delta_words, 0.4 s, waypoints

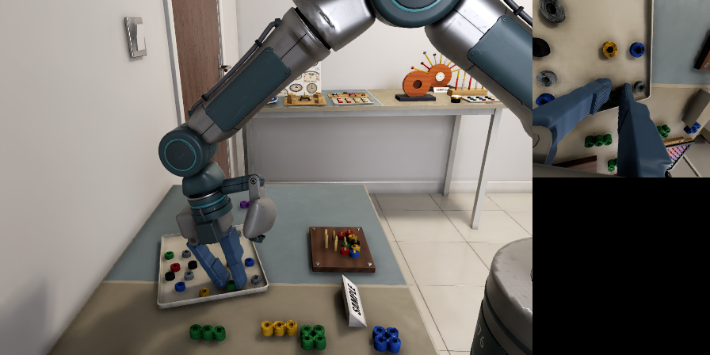R -64 416 551, 25 97 -6, 94 -25 -22, 16. Base. Camera 432, -1 38 93, 100 3 0

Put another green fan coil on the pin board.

R right 40 up 40 away 20 cw 9 close 4 B501500500
